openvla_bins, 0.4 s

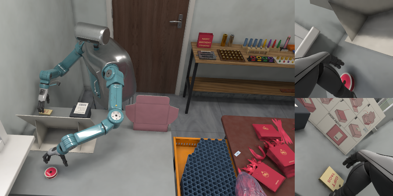R -726 60 1739, -13 75 65, -13 64 -76, 83, tips 15 -3 124, 21 95 126, 4 96 125. L -513 365 1388, -8 84 53, 97 18 -14, 96, tips 15 11 124, 21 -104 125, 4 -104 126. Base. Camera 2041, 5 -76 -64

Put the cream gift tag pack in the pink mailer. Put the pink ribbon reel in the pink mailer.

128 128 128 128 128 128 220 128 128 128 128 128 128 128 128 128 111 141 111 94 121 132 255 128 128 128 128 128 128 128 128 128 128 128 128
